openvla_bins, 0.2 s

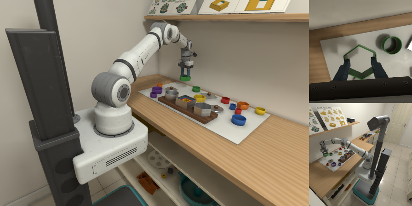R 234 -205 1230, 7 86 50, 58 37 -72, 49. Base. Camera 433, 4 -90 -43

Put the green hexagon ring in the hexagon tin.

130 136 91 128 136 131 123 128 128 128
